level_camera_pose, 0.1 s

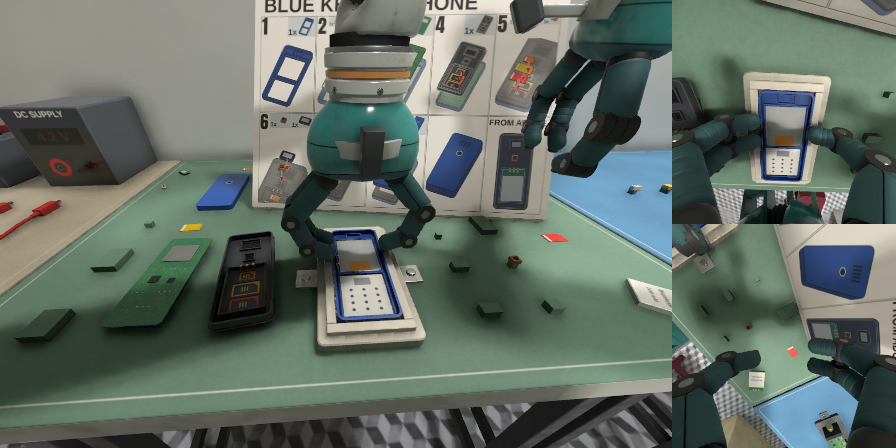R 220 85 243, -2 100 7, 36 -6 93, 46, tips 0 -32 130, 12 31 131, -12 31 131. L 22 169 198, 0 100 -1, 100 0 6, 46, tips 0 32 130, 12 -31 131, -12 -31 131. Base. Head -21 34. Camera 188, 0 56 83, 100 0 0
R555521311498600507536494593046t500500500i500500500m500500500 L505542299500600499600500506046t500500500i500500500m500500500 B500500500 E500500

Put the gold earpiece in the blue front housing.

L505541299500600500600500506042t500496500i500504500m500504500
